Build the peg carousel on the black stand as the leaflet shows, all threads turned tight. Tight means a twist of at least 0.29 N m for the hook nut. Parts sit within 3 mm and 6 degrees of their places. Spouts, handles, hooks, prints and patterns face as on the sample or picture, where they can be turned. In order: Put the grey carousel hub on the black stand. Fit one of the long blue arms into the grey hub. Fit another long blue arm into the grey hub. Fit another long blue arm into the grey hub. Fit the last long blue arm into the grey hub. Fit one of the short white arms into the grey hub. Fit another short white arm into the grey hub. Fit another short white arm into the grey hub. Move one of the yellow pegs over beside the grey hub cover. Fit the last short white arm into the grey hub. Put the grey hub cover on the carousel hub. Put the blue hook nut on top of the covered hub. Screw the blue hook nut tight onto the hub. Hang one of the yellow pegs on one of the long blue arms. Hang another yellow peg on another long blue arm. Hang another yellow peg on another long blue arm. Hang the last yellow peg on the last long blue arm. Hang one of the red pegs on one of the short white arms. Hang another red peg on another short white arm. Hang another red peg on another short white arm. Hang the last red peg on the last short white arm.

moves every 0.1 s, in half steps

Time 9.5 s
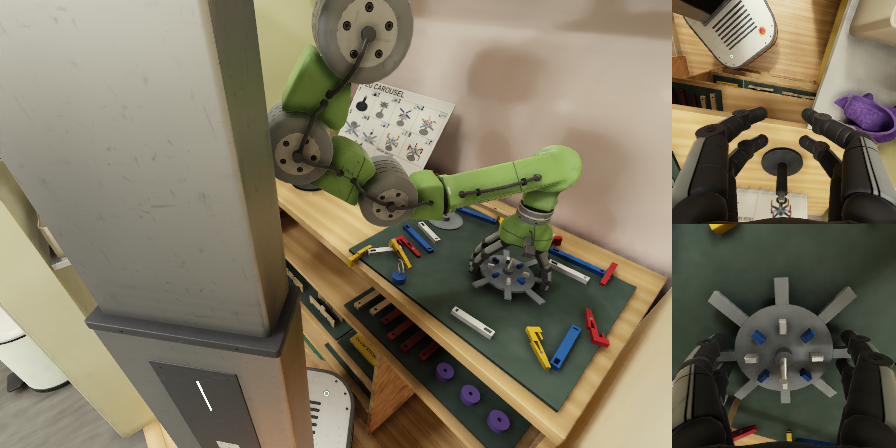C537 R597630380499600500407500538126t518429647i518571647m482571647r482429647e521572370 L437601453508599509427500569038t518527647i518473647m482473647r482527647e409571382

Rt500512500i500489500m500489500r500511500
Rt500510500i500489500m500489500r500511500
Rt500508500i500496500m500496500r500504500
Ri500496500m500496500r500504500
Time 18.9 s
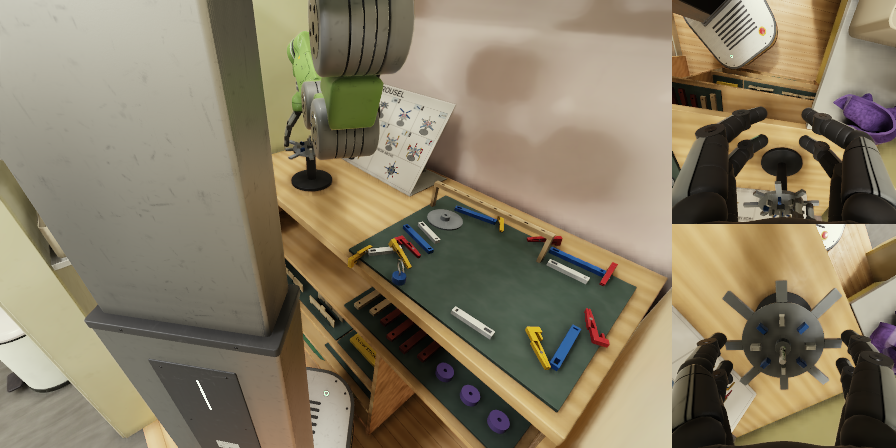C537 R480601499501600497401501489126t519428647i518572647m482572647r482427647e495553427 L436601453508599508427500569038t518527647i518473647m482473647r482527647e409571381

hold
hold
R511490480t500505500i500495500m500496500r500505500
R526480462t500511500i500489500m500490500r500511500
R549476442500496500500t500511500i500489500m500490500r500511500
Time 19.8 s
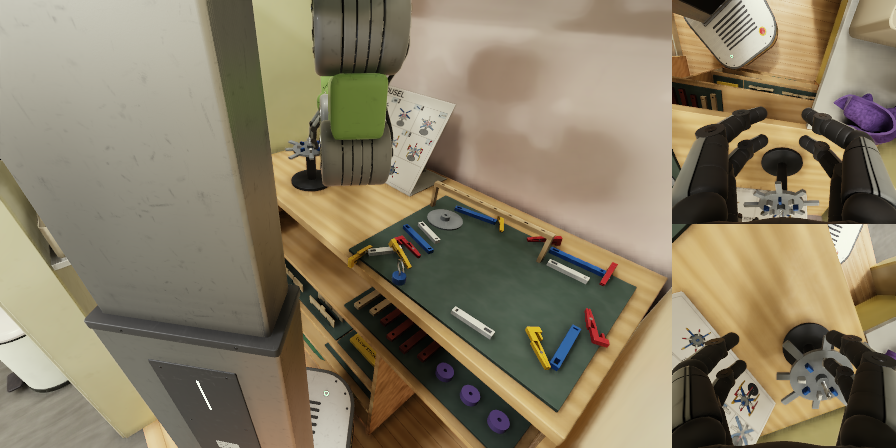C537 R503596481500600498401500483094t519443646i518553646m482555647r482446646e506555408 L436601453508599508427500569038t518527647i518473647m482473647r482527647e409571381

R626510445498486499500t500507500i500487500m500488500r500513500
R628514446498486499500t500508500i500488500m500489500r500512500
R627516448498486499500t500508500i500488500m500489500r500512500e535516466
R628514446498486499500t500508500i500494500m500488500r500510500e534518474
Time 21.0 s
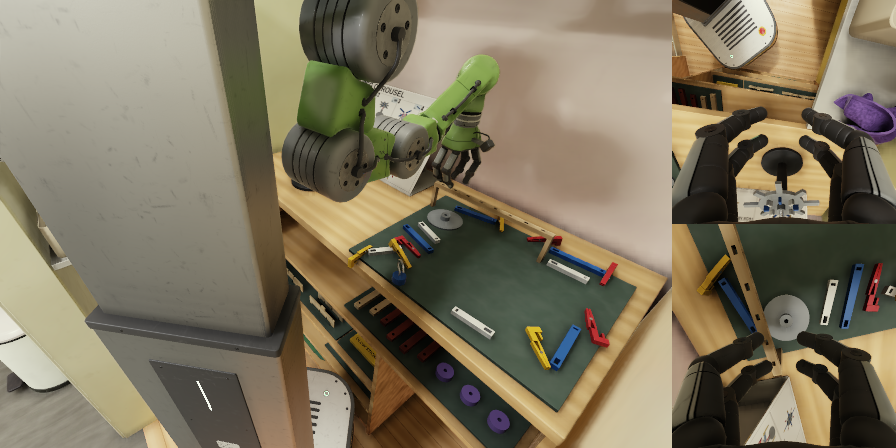C537 R582606440500600499411500455041t519469646i518526646m482526645r482474645e528560388 L437601453508599508427500569038t518527647i518473647m482473647r482527647e409571382

R593516400500486500500
R591516399498488499500
R593516397500488497500
R593516397500486497500m500501500
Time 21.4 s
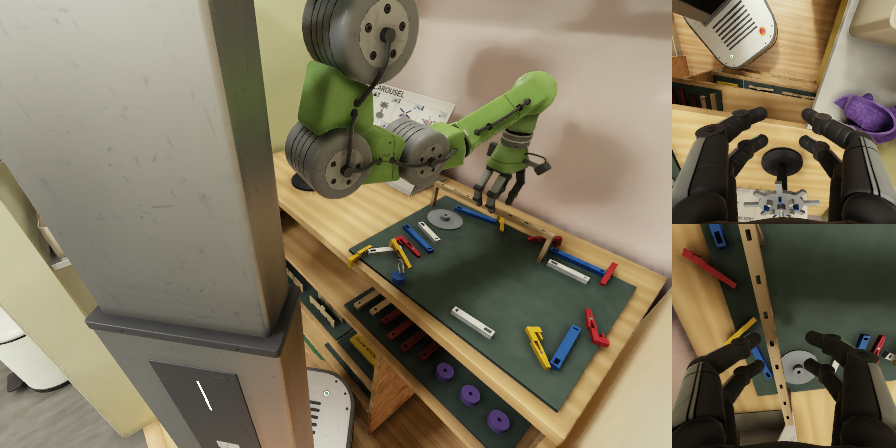C537 R602610418500600500416500446049t519467647i518532646m482532647r482468646e535560383 L437601453508599508427500569038t518527647i518473647m482473647r482527647e409571382

R593518397498486499500
R595518402498486499500
R596520406501488498500 L498500499
R595524423500488497500
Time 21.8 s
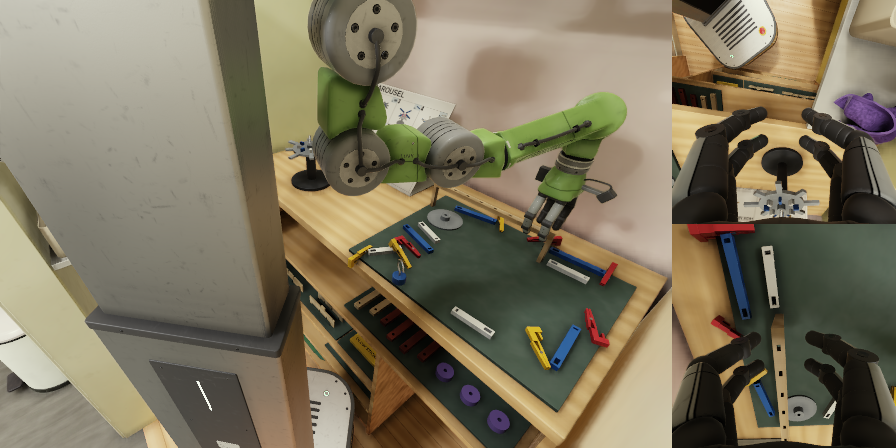C537 R623615397499600500422499438049t519467647i518532646m482532647r482467646e549558379 L437601453508599508427500569038t518527647i518473647m482473647r482527647e409571382

R592528446500488497500
R585534481500490497500
R572536509500494497500
R548536520
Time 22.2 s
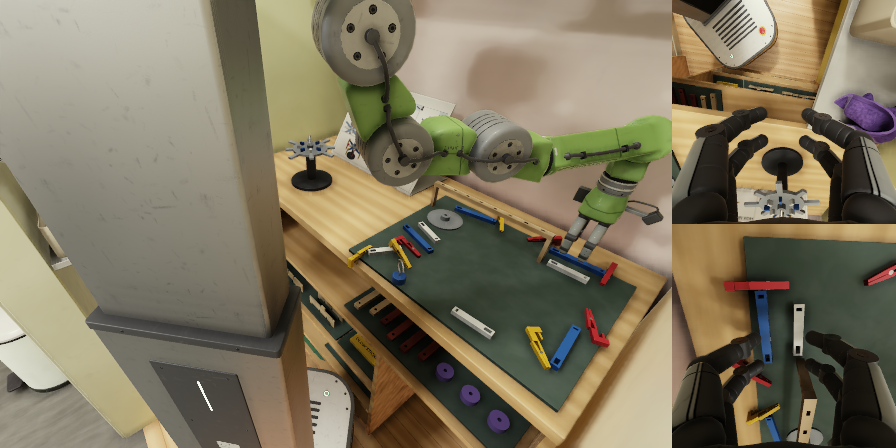C537 R641623392498600500426498432049t519467647i518532646m482532647r482467646e567554379 L437601453508599509427500569038t518527647i518473647m482473647r482527647e409571382

R527534517
R512526510
R505516507
R502508501
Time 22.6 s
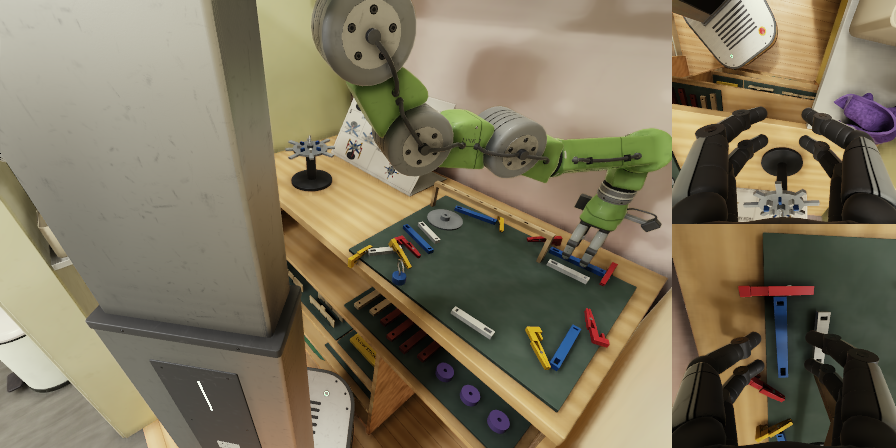C537 R646629395499600500426499432049t519467647i518532646m482532647r482467646e571554380 L437601453508599508427500569038t518527647i518473647m482473647r482527647e409571382

hold
hold
hold
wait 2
R496498499
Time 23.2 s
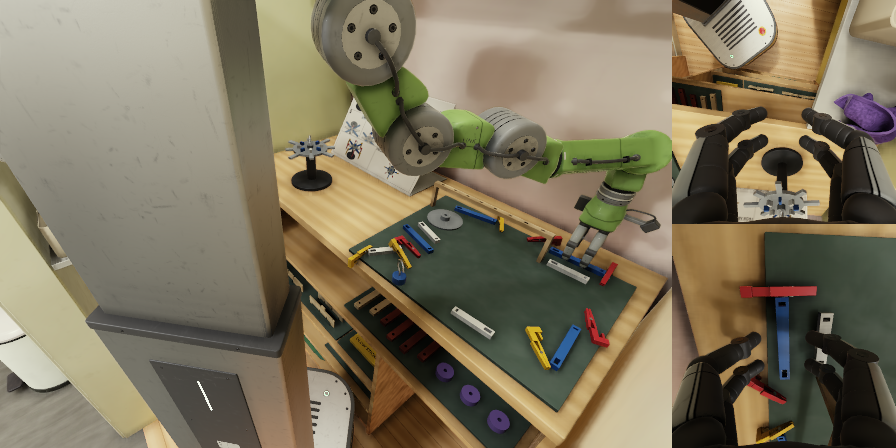C537 R646629395500600500426500432049t519467647i518532646m482532647r482467646e571555381 L437601453508599508427500569038t518527647i518473647m482473647r482527647e409571382

hold
R496498499
hold
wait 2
R497508500t500505500i500495500m500494500r500505500
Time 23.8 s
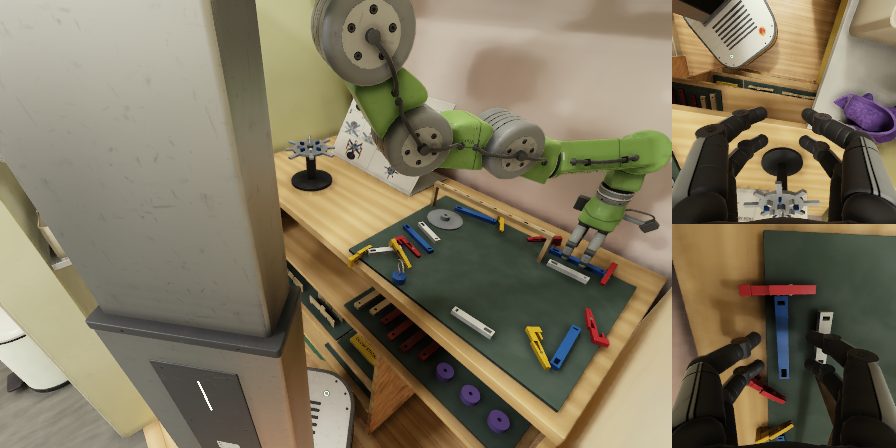C537 R646630395500600500426500432049t519467647i518532646m482532647r482467646e571555381 L437601453508599508427500569038t518527647i518473647m482473647r482527647e409571382

R496518502501498498500t500511500i500489500m500489500r500511500
R497518500t500512500i500488500m500488500r500512500
R498512499t500512500i500488500m500488500r500511500
R498506499t500511500i500489500m500488500r500512500
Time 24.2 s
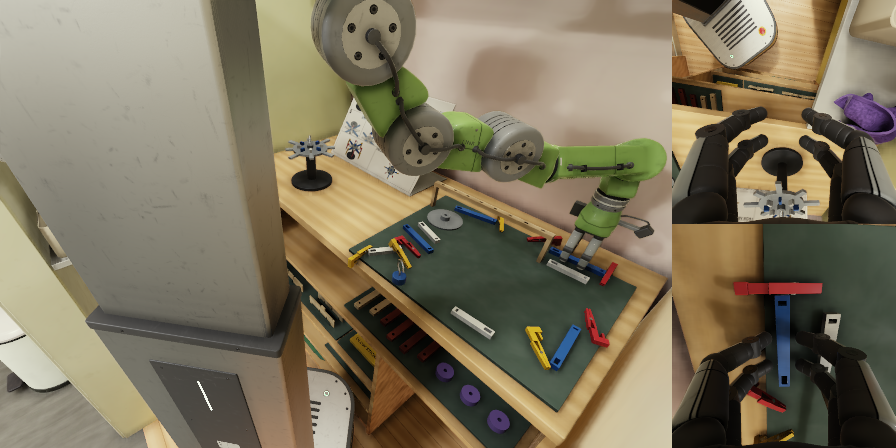C537 R646634395500600500427500432022t519481647i518519647m482520647r482480646e571556381 L437601453508599508427500569038t518527647i518473647m482473647r482527647e409571382

R498502499t500505499i500494498m500493498r500506498
Rt500516494i500477491m500477490r500523491
Rt500502500i500497500m500498500r500502500
Rt500509497i500489496m500488496r500512496
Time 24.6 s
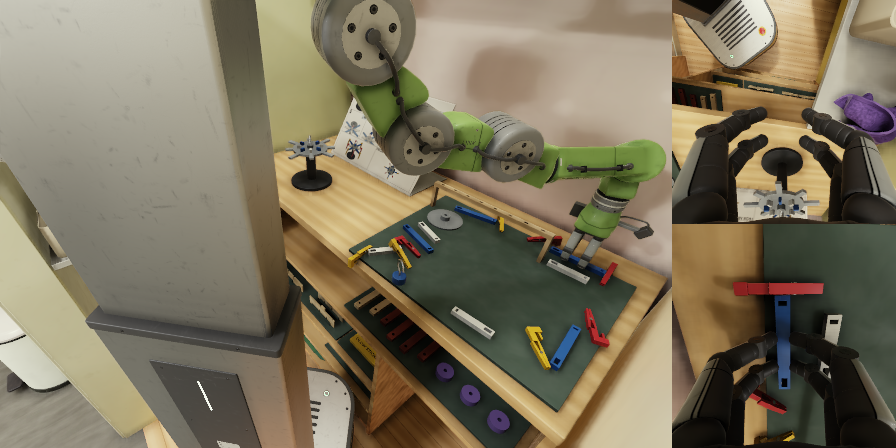C537 R646634395500600500427500432012t519486646i518514646m482514646r482486646e571556381 L437601453508599508427500569038t518527647i518473647m482473647r482527647e409571382

Rt500520490i500473485m500472485r500528485
Rt500529483i500461474m500460473r500539474
Rt500525485i500465478m500464477r500535478
R497494500t500522488i500468482m500467481r500532482
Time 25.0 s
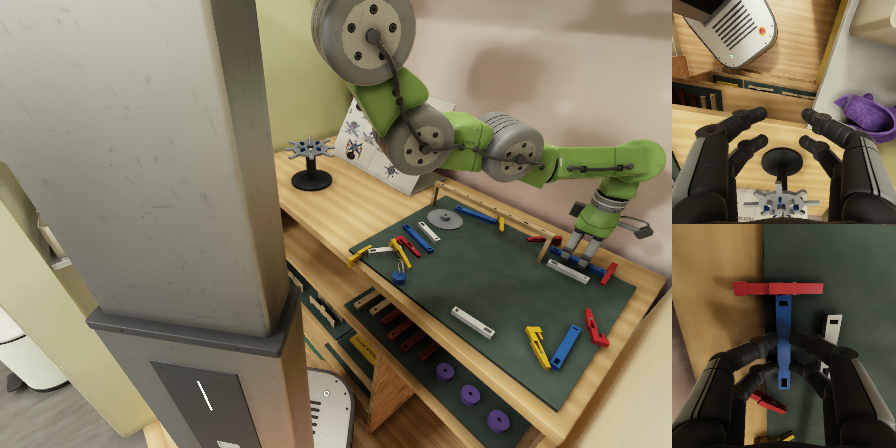C537 R646634395500600500427500432008t519488645i518513645m482512645r482487645e571556381 L437601453508599508427500569038t518527647i518473647m482473647r482527647e409571382

R497476500i500469482m500469481r500531482
R499456504
R499434517t500521489r500531483e501470508
R492424532e497464516 Le500500500
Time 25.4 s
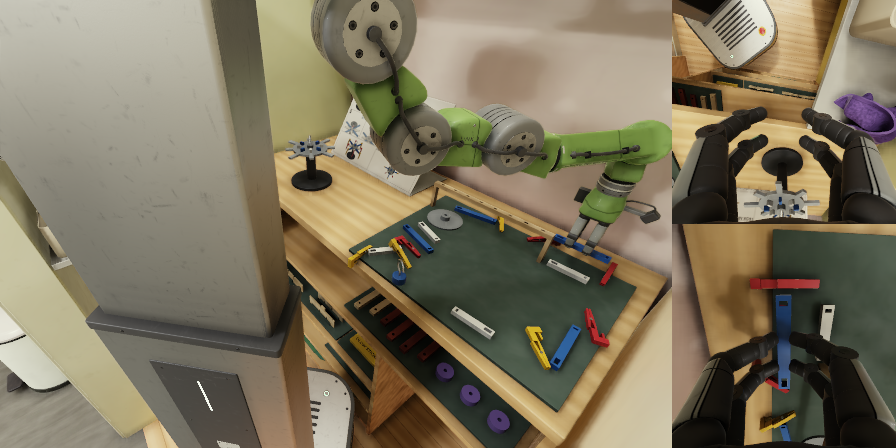C537 R646623398501600500427501432009t519488645i518513645m482512645r482487645e570553381 L437601453508599509427500569038t518527647i518473647m482473647r482527647e409571382

R466428552
R435442565499498502500
R410454574
R395462577502496501500
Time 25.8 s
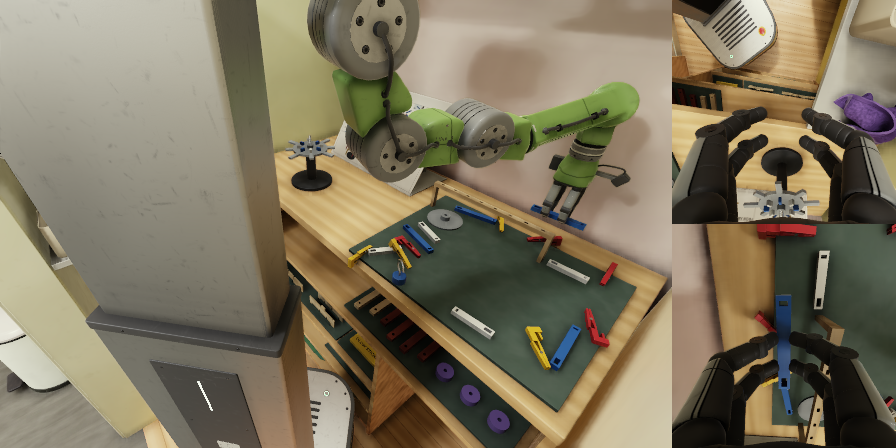C537 R631611413501600500428501431009t519488645i518513645m482512645r482487645e560552386 L437601453507599508427500569038t518527647i518473647m482473647r482527647e409571382

R387470573502496501500
R384474571500496503500
R384478571
R384480571499496502500
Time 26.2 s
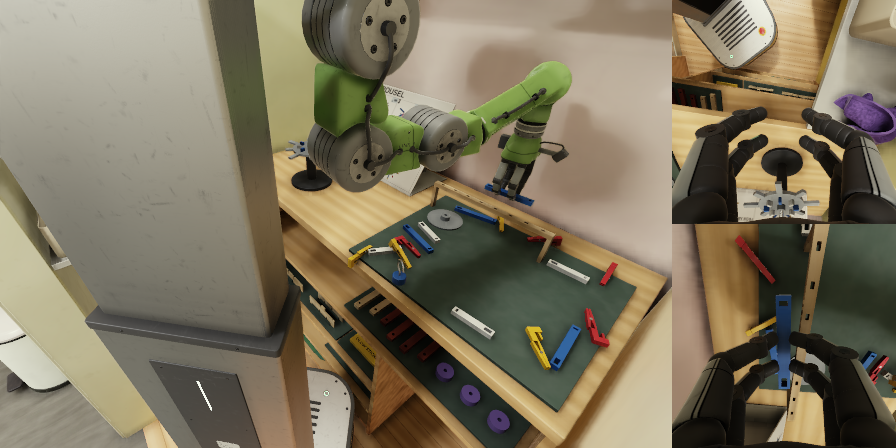C537 R606606429501600500430501429008t519488645i518513645m482512645r482487645e543556389 L437601453507599508427500569038t518527647i518473647m482473647r482527647e409571382

R384482571499496502500
R381480571500496503500
R381480571500496503500
R382482570500496503500
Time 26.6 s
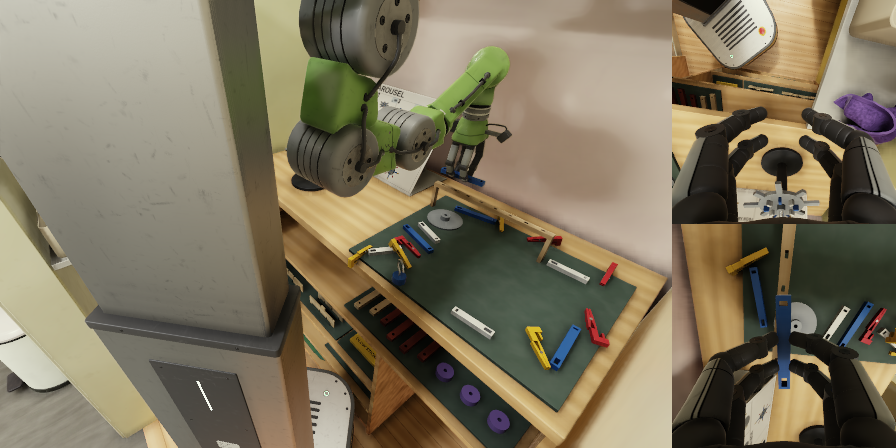C537 R581602445501600500432501427008t519488645i518513645m482512645r482487645e530557390 L437601453507599508427500569038t518527647i518473647m482473647r482527647e409571382

R384482568e465512515
R384480568502496501500e468512521
R379482567500496503500
R379480564500496503500
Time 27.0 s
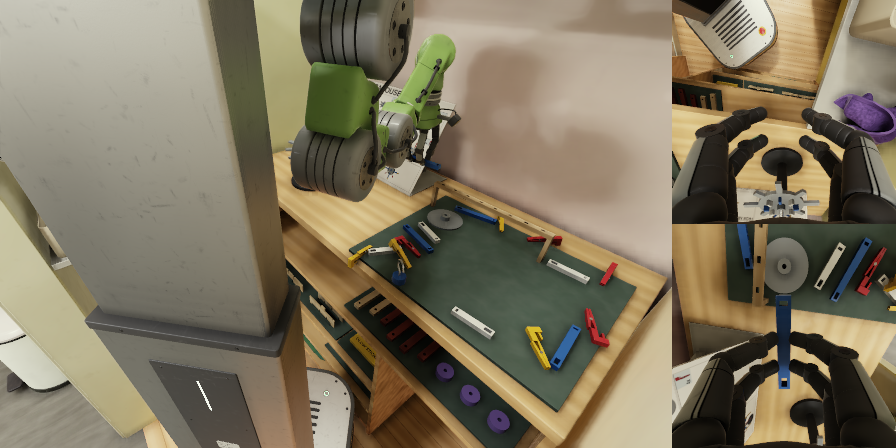C537 R555597460501600500434500425008t519488645i518513645m482512645r482487645e522558394 L437601453508599508427500569038t518527647i518473647m482473647r482527647e409572382

R377482560
R374484558502496501500
R375484556
R375484553500496503500
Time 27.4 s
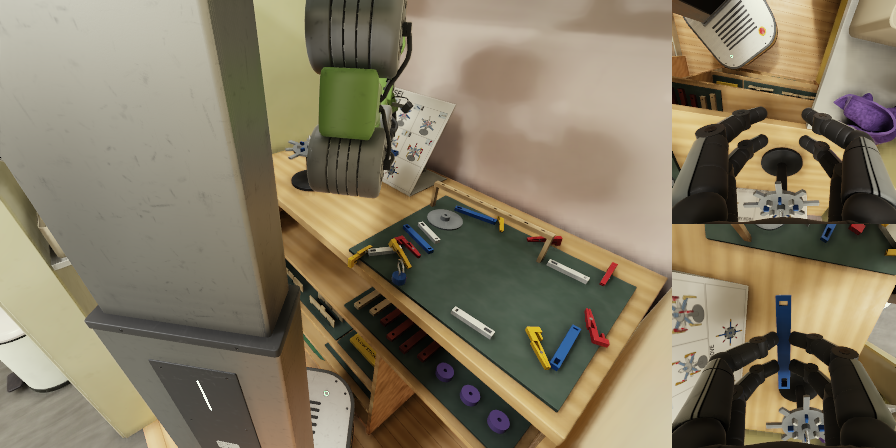C537 R529594473501600500436501423008t519488645i518513645m482512645r482487645e515557400 L436601453508599508427500569038t518527647i518473647m482473647r482527647e409572382

R374488555499496502500e463484542
R375494553500496500500e462482544
R387504548e463486540
R406516540503498503500e468494533
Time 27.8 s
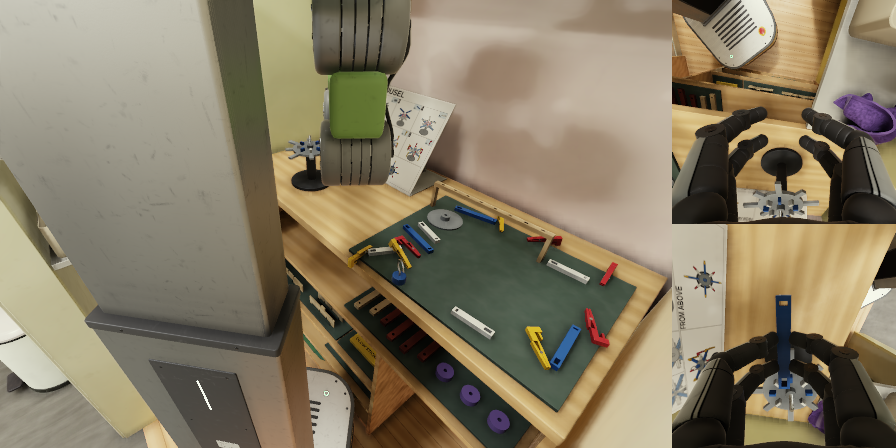C537 R503594484501600499438500422008t519488645i518513645m482512645r482487645e507553409 L436601453508599508427500569038t518527647i518473647m482473647r482527647e409571382

R436526525
R464532512
R485528506
R496520502
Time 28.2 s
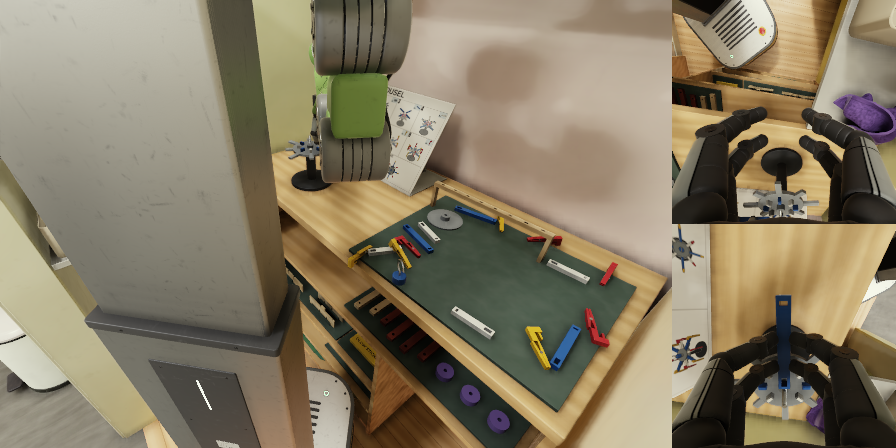C537 R496600487501600500438500421008t519488645i518513645m482512645r482487645e503556413 L436601453508599508427500569038t518527647i518473647m482473647r482527647e409571382

R498510499
hold
hold
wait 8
R503500497
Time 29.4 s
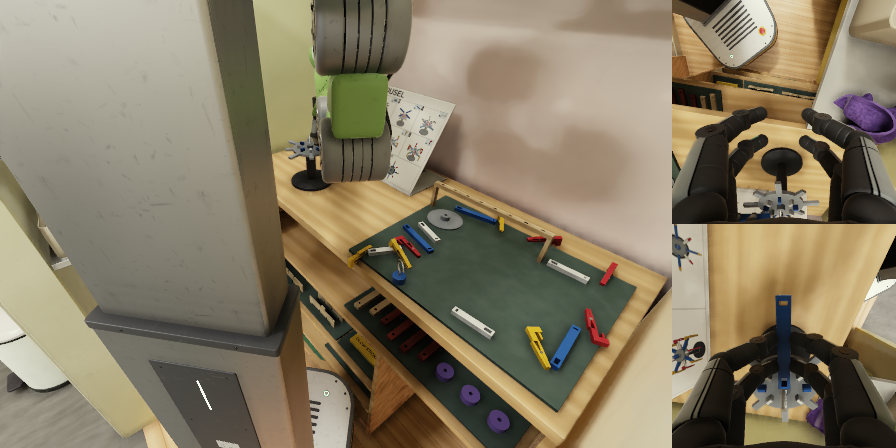C537 R496601487500600501438501421008t519488645i518513645m482512645r482487645e503557412 L436601453508599508427500569038t518527647i518473647m482473647r482527647e409571382

hold
hold
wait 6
R500502500498498499500
R500506500
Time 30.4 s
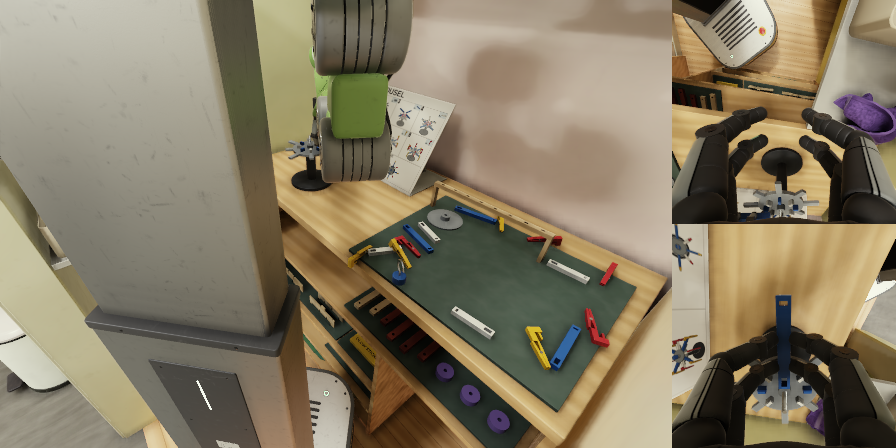C537 R496602487501600500439500421008t519488645i518513645m482512645r482487645e503557413 L436601453508599508427500569038t518527647i518473647m482473647r482527647e409571382

R501508498
R500510497
R500512497
R500510497
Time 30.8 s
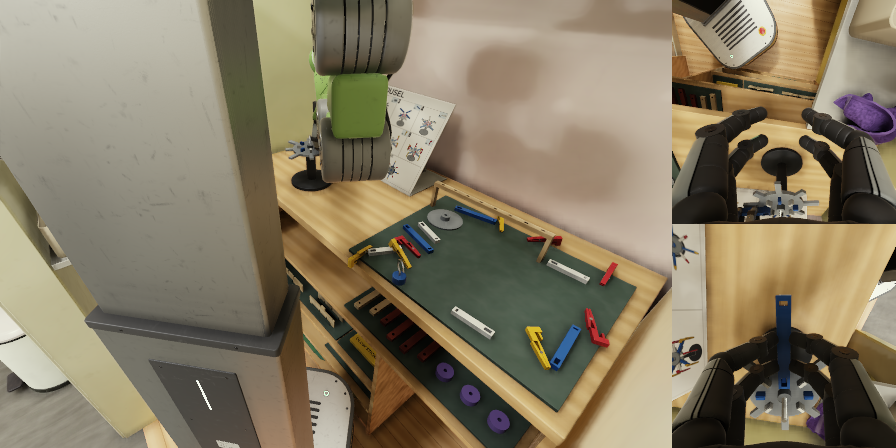C537 R496604487501600500439500421008t519488645i518513645m482512645r482487645e503558412 L436601453508599508427500569038t518527647i518473647m482473647r482527647e409571382

hold
hold
hold
R501502498t500511496i500483493m500483493r500517493
Rt500499500i500499500m500499500r500501500
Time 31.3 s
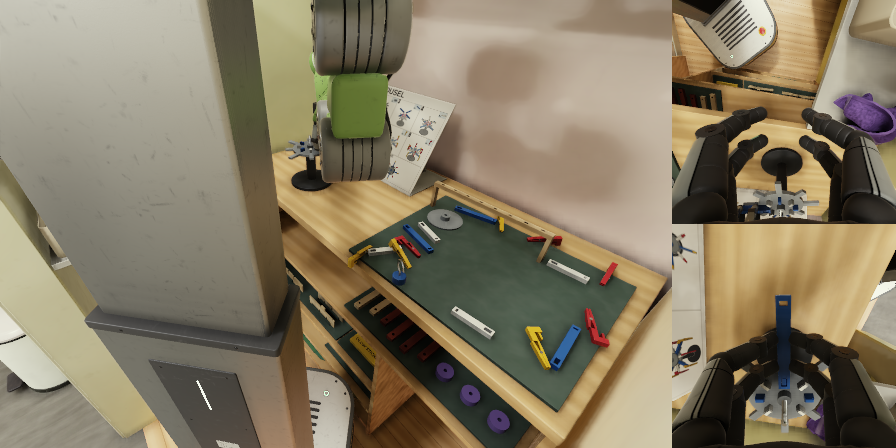C537 R496605487501600500439500421009t519487646i518513645m482512645r482487645e503559412 L436601453508599508427500569038t518527647i518473647m482473647r482527647e409571382

Ri500501500m500501500r500499500
R500500497t500499500i500501500m500501500r500499500
Rt500499499i500502499m500501499r500499499
R500496497t500498499i500502499m500502499r500498499
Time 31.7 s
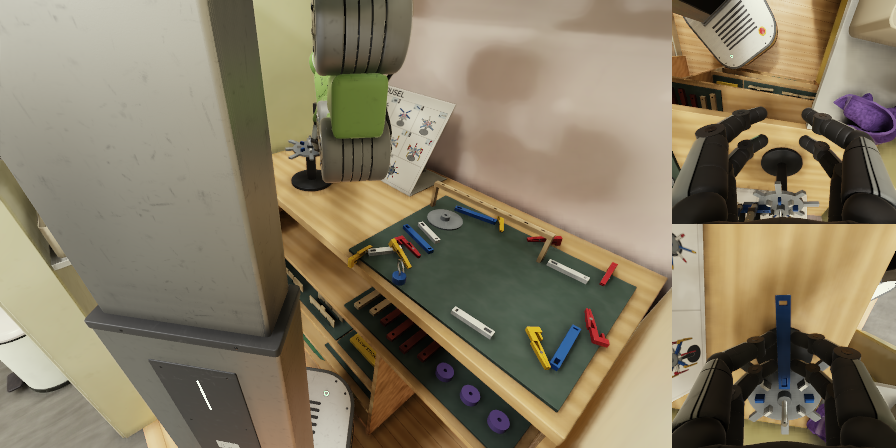C537 R496605487501600500439500421014t519485646i518515645m482515646r482485645e503559412 L436601453508599508427500569038t518527647i518473647m482473647r482527647e409571382

R503480497t500490500i500510500m500510500r500490500
R508462496t500485501i500515501m500517501r500483501
R527452486t500485501i500515501m500516501
R553452473498502499500i500510501r500490501
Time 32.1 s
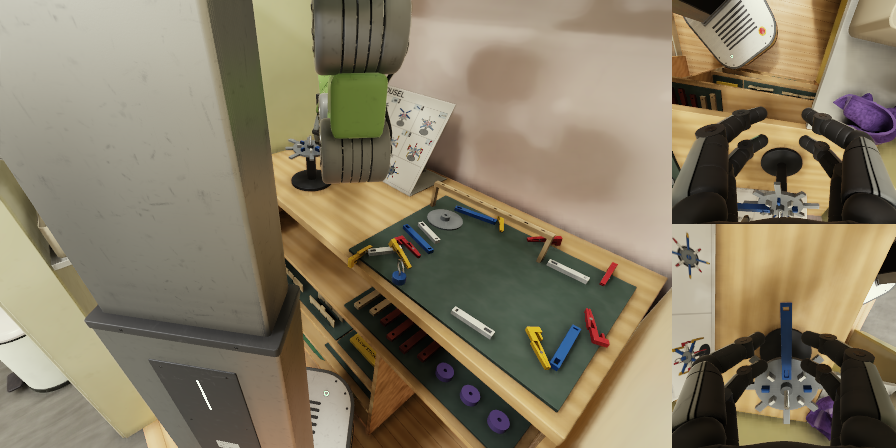C537 R500597485501600500439501421043t519470646i518529646m482529646r482470646e504555412 L436601453508599508427500569038t518527647i518473647m482473647r482527647e409571382

R583466461498510499500
R607486450500518500500
R618500446500524500500
R622506444498530499500
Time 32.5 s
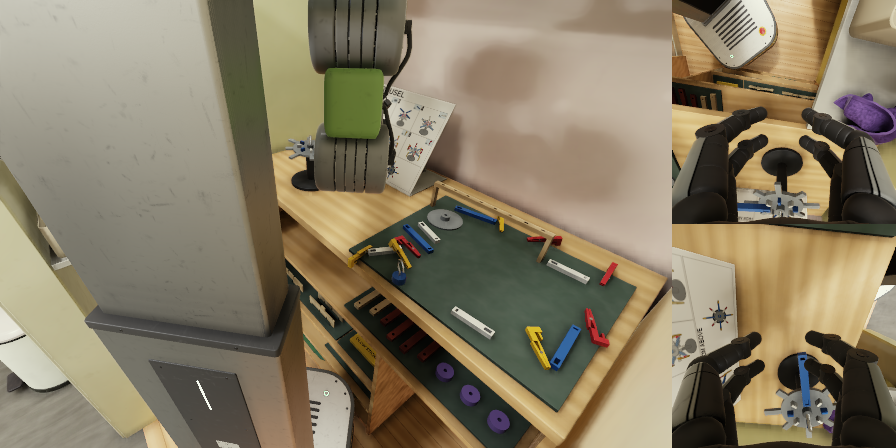C537 R523594475501600500428501431048t519468646i518532647m482532646r482468646e512554403 L436601453508599508427500569038t518527647i518473647m482473647r482527647e409571382

R622510444498534499500
R620514443498536499500
R620516440498536499500
R620516437498536499500
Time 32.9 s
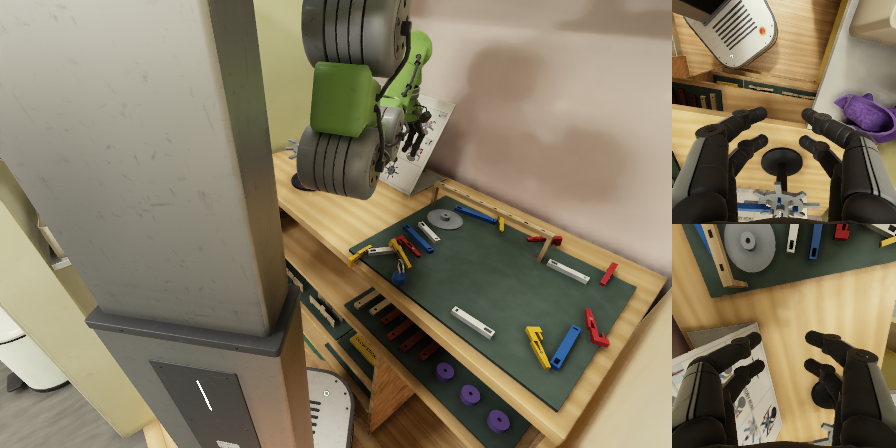C537 R550597463500600500412500453048t519468646i518532647m482532646r482468646e519556396 L436601453508599508427500569038t518527647i518473647m482473647r482527647e409571382

R618516433500536500500
R613516429501536498500
R608518423500536497500
R602516415498536499500
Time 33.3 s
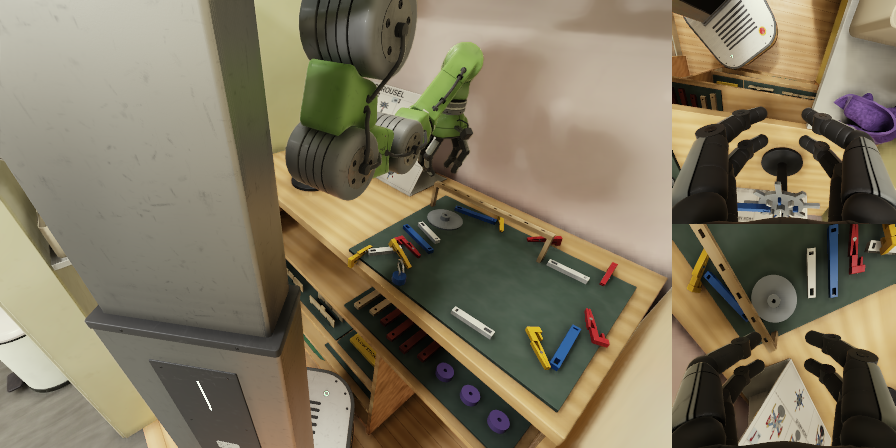C537 R574601447500600500402500478048t519468646i518532647m482532646r482468646e526559391 L437601453508599508427500569038t518527647i518473647m482473647r482527647e409571382

R595516407498536499500
R589516402500536497500
R580518395500536497500
R567516387498536499500
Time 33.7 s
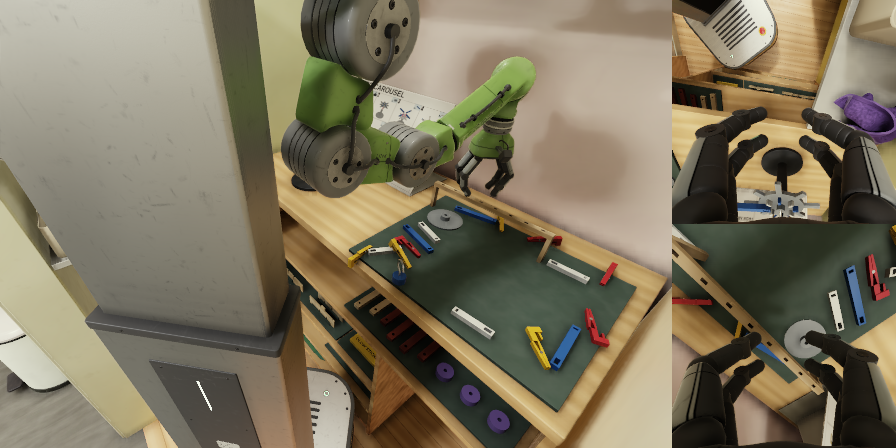C537 R593605425500600500400500505048t519468646i518532647m482532646r482468646e531562385 L437601453508599508427500569038t518527647i518473647m482473647r482527647e409571382

R551516376498536499500
R536514372498536499500
R526516369498536499500
R518516369498536499500
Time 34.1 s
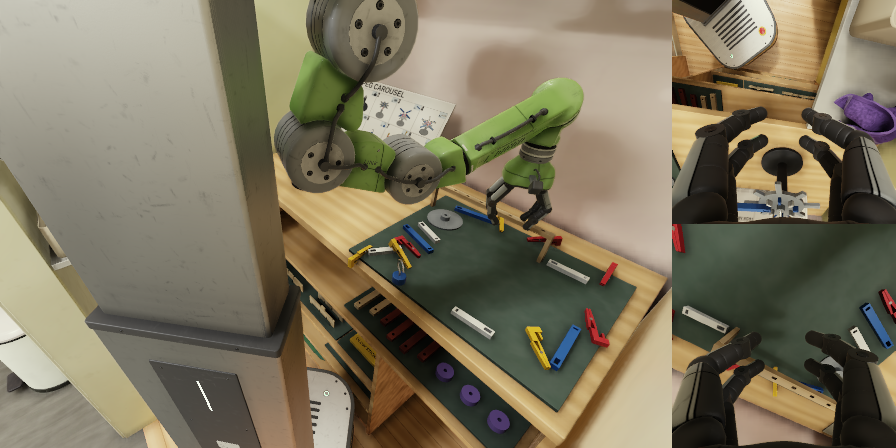C537 R601609397500600500405500532048t519468646i518532647m482532646r482468646e530565376 L437601453508599508427500569038t518527647i518473647m482473647r482527647e409571382

R514518368498534499500e486508466
R512518366498534499500e491506470
R510520367497536500500e498506470
R510522367497536500500
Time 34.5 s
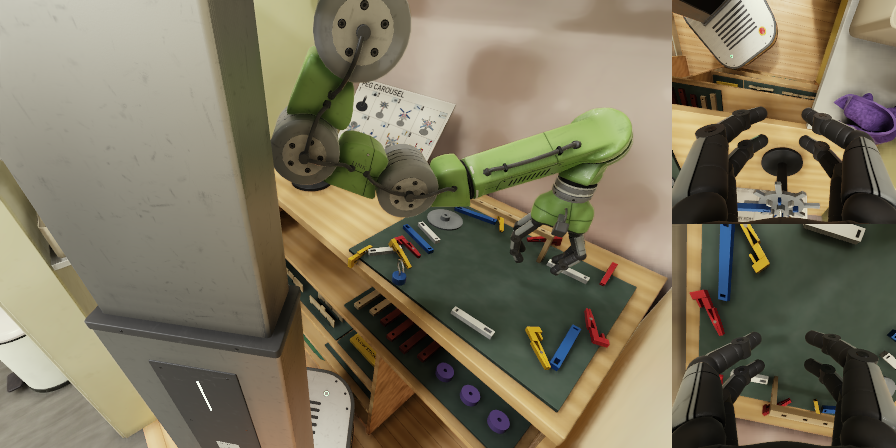C537 R604613368500600500417500556048t519468646i518532647m482532646r482468646e529566369 L437601453508599508427500569038t518527647i518473647m482473647r482527647e409571382

R510524369498534499500
R509530374498532499500
R508538388498526499500
R506542410498518499500
